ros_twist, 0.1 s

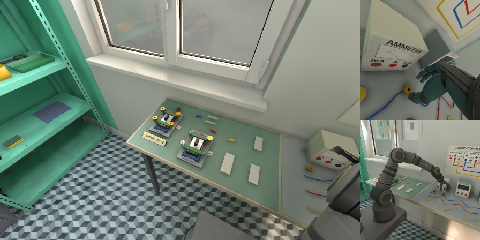R 497 -273 55, 1 1 -100, 64 -77 0, 37, tips 13 15 104, 18 65 105, 3 65 105. Base. Head 26 45. Camera 12 194 593, 63 31 -71, 44 -90 0

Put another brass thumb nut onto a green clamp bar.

twist: {linear: {x: -0.006, y: 0.009, z: -0.110}, angular: {x: -0.04, y: 0.07, z: 0.08}}
gripper: {position: 0.038}
thumb: {thumb_x: 0.000, thumb_y: 0.000, thumb_z: 0.000}
index: {index_x: 0.000, index_y: 0.000, index_z: 0.000}
middle: {middle_x: 0.000, middle_y: 0.000, middle_z: 0.000}
cmd_vel: {linear: {x: 0.000, y: 0.000}, angular: {z: 0.00}}
head: {pan: 0.00, tilt: 0.00}
